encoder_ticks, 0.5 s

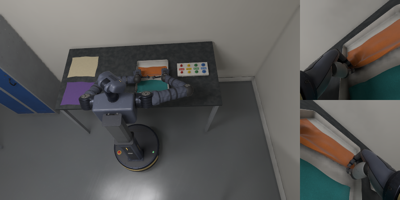R joints 57 72 -91 109 9 -38 83, 537 -350 27, 24 0 -97, 97 -1 24, 0, tips 15 41 123, 17 54 123, 6 45 63, -11 43 56, -22 42 51. L joints 59 -2 -93 81 8 -88 95, 541 -113 25, 24 3 -97, -97 -9 -24, 0, tips 15 -38 125, 17 -52 126, 7 -45 63, -10 -43 56, -22 -42 50. Torso joints 750. Base. Camera -626 -380 1734, 46 9 -88, 1 -100 -9
2700,2867,1015,3286,2154,1621,2994,0,15,41,123,17,54,123,6,45,63,-11,43,56,-22,42,51,2719,2025,992,2975,2142,1052,3130,0,15,-38,125,17,-52,126,7,-45,63,-10,-43,56,-22,-42,50,750,0,0,2048

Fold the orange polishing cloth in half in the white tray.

2701,2867,1015,3286,2154,1621,2994,0,17,57,116,19,39,117,6,45,63,-11,43,56,-21,41,51,2723,2025,997,2981,2145,1046,3126,6,15,-29,125,15,-64,126,7,-44,73,-10,-40,63,-21,-40,56,750,0,0,2048
